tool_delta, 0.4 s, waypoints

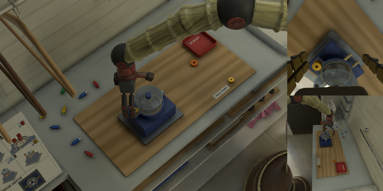R -138 1437 901, 1 100 0, 5 0 100, 132. Camera 1563, -5 84 54, 100 7 0

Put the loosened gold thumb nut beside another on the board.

R502471486500500472459
